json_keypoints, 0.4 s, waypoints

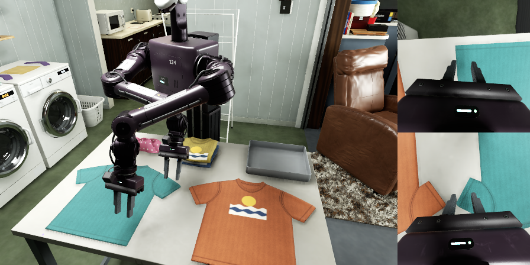R 379 228 864, 45 22 -87, 43 -90 0, 36. L 616 248 888, 32 13 -94, 30 -95 -3, 36. Base. Camera 909 801 1513, -67 -55 -51, -63 78 -1
{"right": {"points": [326.0, 202.3, 968.7, 367.4, 253.4, 864.5, 391.5, 203.3, 864.4]}, "left": {"points": [577.7, 232.3, 1000.4, 624.8, 221.2, 887.1, 607.9, 274.2, 888.6]}, "base": [0.0, 0.0, 0.000]}

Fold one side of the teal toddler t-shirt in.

{"right": {"points": [320.3, 209.7, 932.5, 361.2, 261.7, 828.6, 385.8, 211.8, 828.2]}, "left": {"points": [582.7, 240.3, 932.6, 648.7, 242.1, 828.6, 624.0, 291.9, 828.6]}, "base": [-0.1, 0.0, 0.000]}
